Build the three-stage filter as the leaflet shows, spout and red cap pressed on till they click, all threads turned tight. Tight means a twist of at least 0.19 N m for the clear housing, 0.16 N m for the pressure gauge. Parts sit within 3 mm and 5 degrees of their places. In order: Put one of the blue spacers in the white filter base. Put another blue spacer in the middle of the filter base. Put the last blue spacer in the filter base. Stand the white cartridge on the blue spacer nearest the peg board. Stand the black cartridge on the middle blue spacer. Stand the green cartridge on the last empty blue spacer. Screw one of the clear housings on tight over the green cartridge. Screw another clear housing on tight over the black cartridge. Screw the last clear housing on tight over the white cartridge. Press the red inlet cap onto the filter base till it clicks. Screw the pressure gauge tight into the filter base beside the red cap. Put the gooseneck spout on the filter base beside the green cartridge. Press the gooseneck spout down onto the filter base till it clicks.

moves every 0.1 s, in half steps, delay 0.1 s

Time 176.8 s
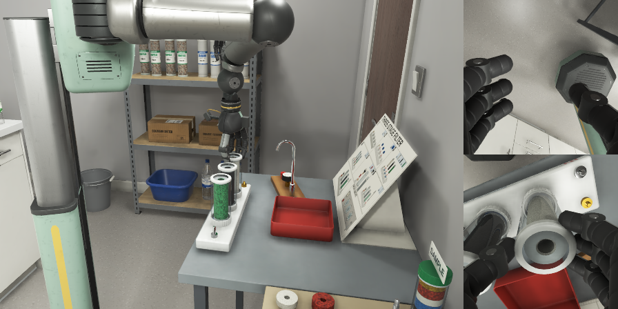C520 R499601527501600504547496588049t500470644i523524645m500537647r477530647e518502458 L492543679499600500535500406052t500536645i523467647m500466646r477466646e423463651

hold
R500500492500502500500
hold
R502500492
R498498496500500500500
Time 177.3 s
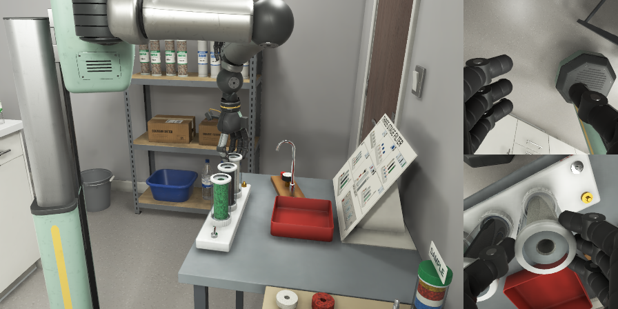C520 R499601527502600504554496584049t500470644i523524645m500537647r477530647e518502459 L492543679499600500535500406052t500536645i523467647m500466646r477466646e423463651

hold
hold
hold
R498498498500500500500
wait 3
R500498496t500523492m500480496r500484496
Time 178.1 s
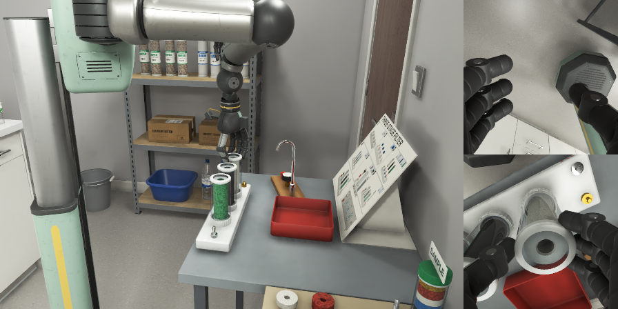C520 R498601527501600504553496584049t500470644i523524645m500537647r477530647e518502459 L492543679499600500535500406052t500536645i523467647m500466646r477466646e423463651

R502498494t500511497i500497499m500490499r500492498
R504500492t500499500i500500501m500500501r500500501
R504500492498502498500i500501500m500501500r500501500
hold
R502500492t500499500i500501500m500500499r500500499
R502496494i500502500m500501500r500501500
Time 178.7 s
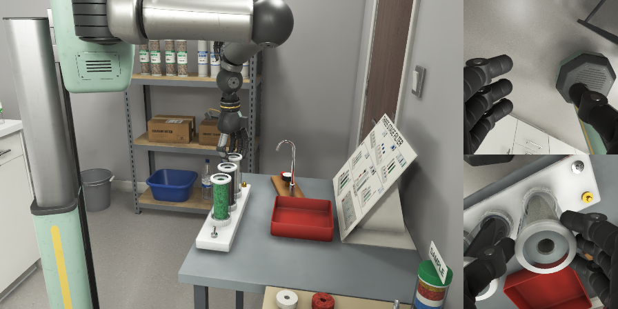C520 R499601527502600503554496584053t500468644i523526646m500539647r477532647e518502459 L491543679499600500535500406052t500536645i523467647m500466646r477466646e423463651

R502474494500502500500t500494500i500506500m500504500r500505500e502464502
R502448494t500491500i500515500m500508499r500509499e500436502
R498434496i500515500r500507500
R496440498t500494501i500508501m500502500r500503500e496450498
R498462498m500498500e496464500
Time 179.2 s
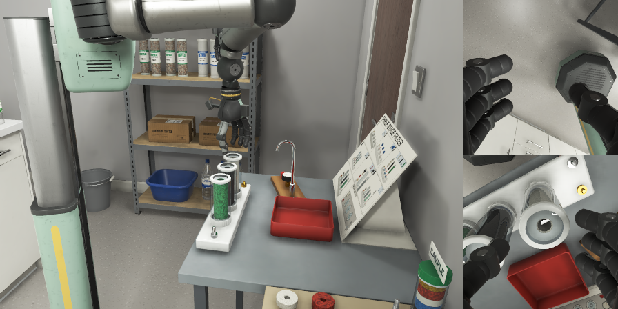C520 R499591526502600503555496584068t500461644i523541646m500546646r477540647e518492459 L492543679499600500535500406052t500536645i523467647m500466646r477466646e423463651

R498486498i500499500m500497500e498486502
Rm500497500
Ri500499500m500497500
Rm500497500
Rm500497500
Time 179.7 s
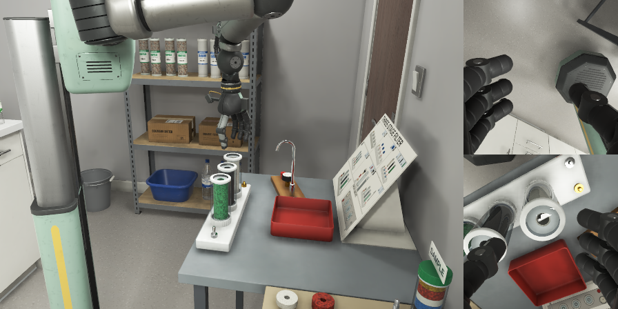C520 R499588526502600503555496584067t500458645i523540647m500543646r477540647e518488459 L492543679499600500535500406052t500536645i523467647m500466646r477466646e423463651

B498497495
B491489481
B483478464
B476469450
B473465444
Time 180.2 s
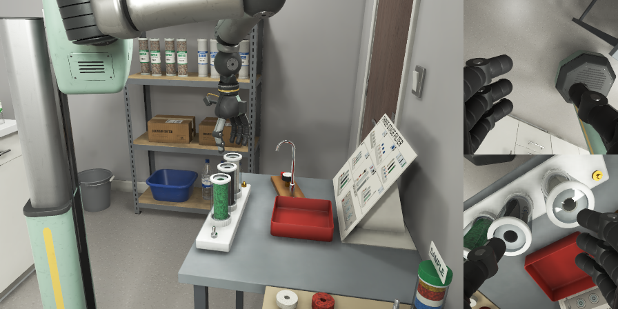C520 R497588513502600502561497579065t500458645i523540647m500540646r477540647e512488447 L501544667499600499528499404052t500536645i523467647m500466646r477466646e428463644

B474467447
B481475460
B489486477
hold
hold
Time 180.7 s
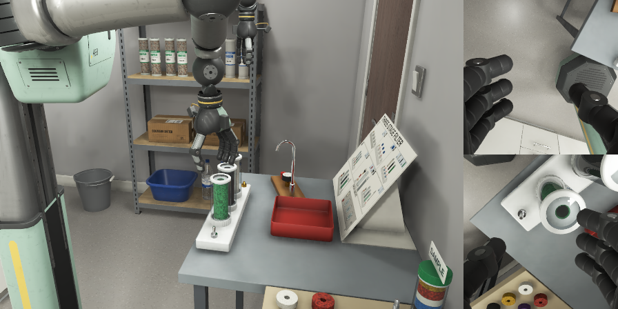C520 R487587479503600504572495569065t500458645i523540647m500540646r477540647e492488412 L514541630500600501513501401052t500536645i523467647m500466646r477466646e442463620

hold
hold
hold
hold
hold
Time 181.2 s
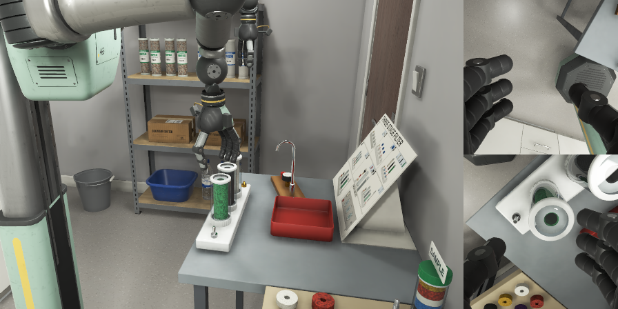C520 R488588482503600503572496570065t500458645i523540647m500540646r477540647e492488413 L515543633499600500513500401052t500536645i523467647m500466646r477466646e441463621

hold
hold
hold
Lt500502501i500496501m500498501r500496501
Lt500512503i500483501m500488503r500482502
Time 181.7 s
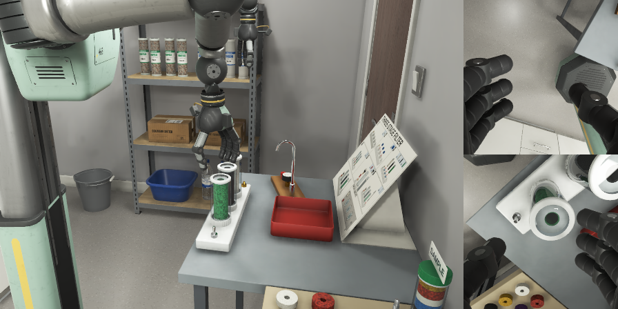C520 R489588483503600502572496570065t500458645i523540647m500540646r477540647e492488413 L515543634499600500513500401052t500536645i523467647m500466646r477466646e442463621

Lt500523504i500458497m500474503r500461499
Lt500532500i500444487m500467499r500447489
Lt500529497m500472497r500458487
Lt500520496i500476488m500484497r500474487
Li500489493r500485489
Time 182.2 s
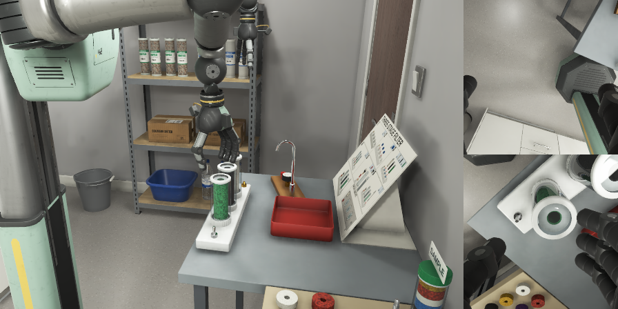C520 R488588482503600503572496570065t500458645i523540647m500540646r477540647e492488413 L514543633499600500513500401121t500568647i523409638m500430648r477410639e441463621

Li500493495r500490492
Li500494495
L498500492500498500500t500498500i500495496m500503500
L504510486500496500500t500493500m500507500
L509526476500492500500t500490500m500509500
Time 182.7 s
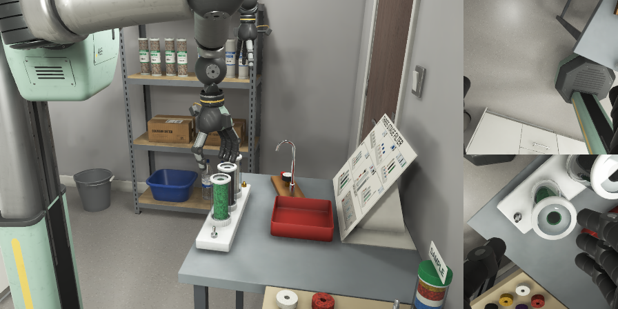C520 R488588482503600503572496570065t500458645i523540647m500540646r477540647e492488413 L515543633499600500514500401126t500573645i523398629m500429647r477398629e441463621

L517542463500486500500t500490499m500510499
L521552455500482500500t500491499m500510499
L524556449500482500500t500493500m500510500
L524560445500480500500t500494500m500510500
L524562447500480500500t500494500m500511500
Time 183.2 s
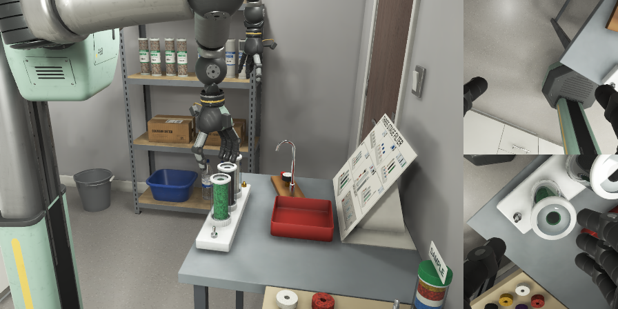C520 R488588482503600503572496570065t500458645i523540647m500540646r477540647e492488413 L520557622499600500528500404098t500560645i523397629m500445647r477397629e447468620

L524562447500480500500t500493500m500511500
L524562447500480498500t500492500m500511500e542540487
L524560447500480498500t500492500m500511500e542542485
L524562449500480500500t500492500m500512500
L526560449500480500500t500491499m500512500
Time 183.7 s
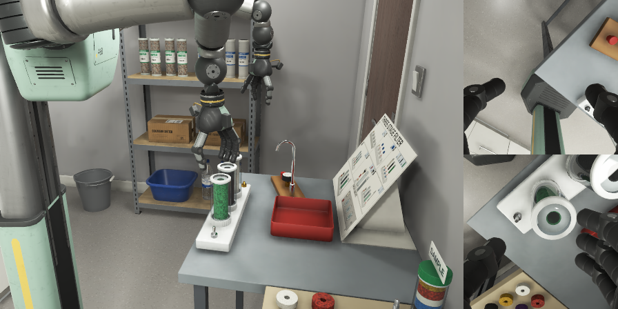C520 R488588482503600503572496570065t500458645i523540647m500540646r477540647e492488413 L528575608499600500546501411072t500550645i523397629m500461647r477397629e456477617

L526560447500480500500t500491499m500506500e543548475
L524560447500480500500t500491500m500505500e543554473
L524562449500480500500t500491500m500504500e543546467
L526564447502480498500t500490500
L526562447502480498500t500489500
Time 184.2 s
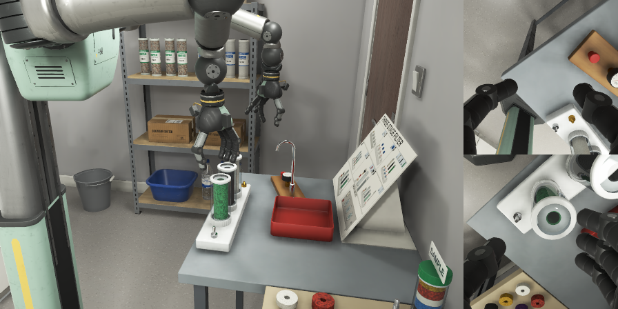C520 R488588482503600503572496570065t500458645i523540647m500540646r477540647e492488413 L535593594498600500562501422049t500538645i523397629m500472647r477397629e468488609

L524562449500480500500t500497499i500501501m500507498r500501501
L524560449500480500500t500499500m500501500r500500499
L524562449500482498500t500498500m500499500r500500499
L524564449500482498500t500496500m500503500r500499500
L523562453500482500500t500490498i500503502m500513496r500501502
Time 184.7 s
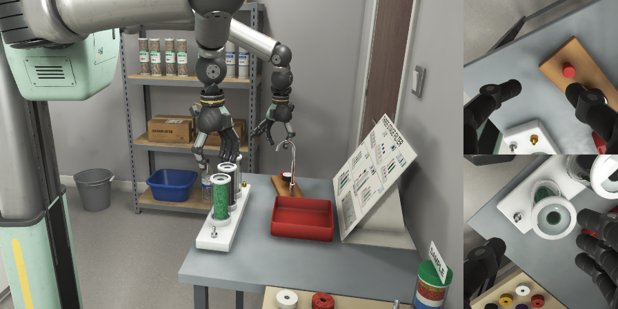C520 R488588482503600503572496570065t500458645i523540647m500540646r477540647e492488413 L542611580498600500576501434040t500532645i523398630m500474646r477398629e478501597

L521558457500484500500t500498500i500500499m500498500r500499500
L515550466500488498500
L507536480500492498500t500502501i500497498
L502520490i500499500
Li500499500
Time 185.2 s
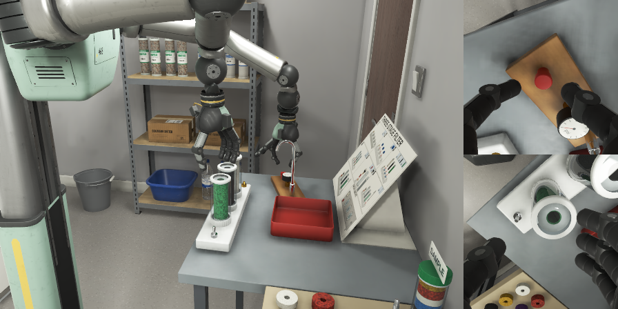C520 R488588482503600503572496570065t500458645i523540647m500540646r477540647e492488413 L547625571498600500583501444037t500528645i523397628m500474646r477397629e483513584

hold
L498498500
hold
hold
L494510490502498500500
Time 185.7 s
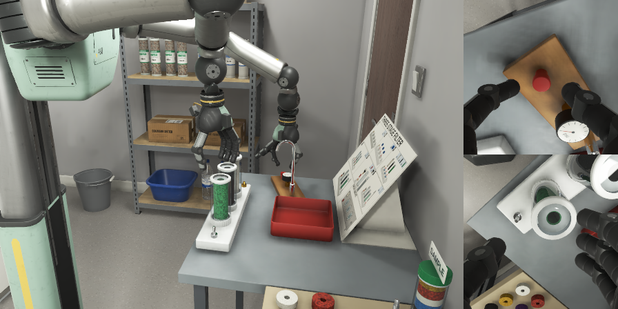C520 R488588482503600503572496570065t500458645i523540647m500540646r477540647e492488413 L547626571499600499583501444038t500529645i523398630m500473646r477397629e484514583

L493522482504498500500
L494530486
L496532494
L496520498
hold
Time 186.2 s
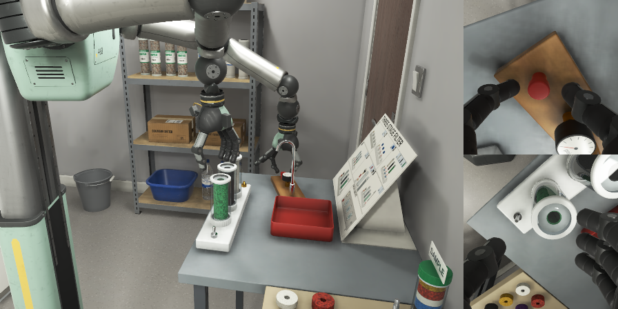C520 R488588482503600503572496570065t500458645i523540647m500540646r477540647e492488413 L546633568498600501583502445038t500529645i523398630m500473646r477397629e484518579

hold
hold
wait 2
L496496498
L496496496
hold
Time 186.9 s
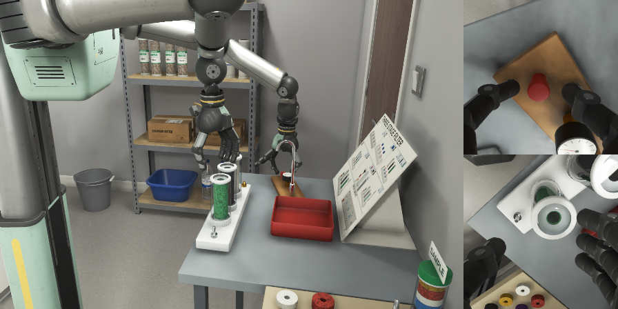C520 R488588482503600503572496570065t500458645i523540647m500540646r477540647e492488413 L546633568499600501583502445038t500529645i523398630m500473646r477397629e484519578

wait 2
Lt500497500i500499499m500503500
Lt500495500m500504500
Lt500495500
Lt500495500m500504500
Lt500495500m500504500
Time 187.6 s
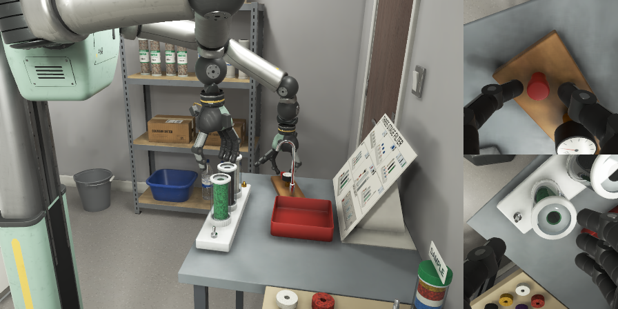C520 R488588482503600503572496570065t500458645i523540647m500540646r477540647e492488413 L546633568499600501583502445030t500524645i523399631m500477646r477397629e484519578

Lt500495500m500504500
Lt500495500m500504500
Lt500495500m500504500
Lt500495500m500504500
Lt500495500m500499500
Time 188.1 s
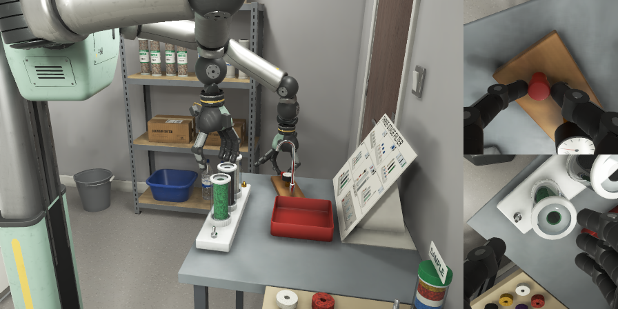C520 R488588482503600503572496570065t500458645i523540647m500540646r477540647e492488413 L546633568499600501583502445018t500517645i523399631m500482646r477397629e484519578

Lt500499500m500501500
Lt500484492i500501500m500526488r500502502
Lt500470481i500503502m500548468r500505504
Lt500460470i500505504m500555450r500508507
L496488498t500462472i500505504m500554451
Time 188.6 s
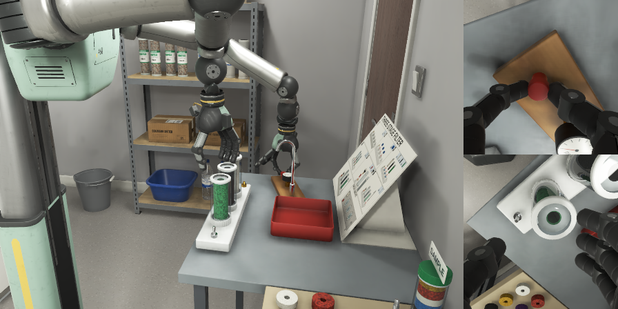C520 R488588482503600503572496570065t500458645i523540647m500540646r477540647e492488413 L546633568499600501583502445013t500514644i523404635m500483646r477400632e484519578

L496472498i500504503m500555451r500506505
L496460500t500463474i500503502r500507505
L496456498
L496466498
L496484498i500499499r500504502
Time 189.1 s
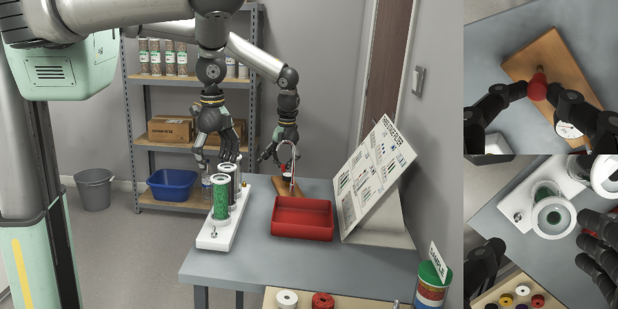C520 R488588482503600503572496570065t500458645i523540647m500540646r477540647e492488413 L546625568499600501583502445012t500513643i523412641m500483646r477410639e484514582

hold
Li500498499r500505503
Lr500506503
hold
L492494496
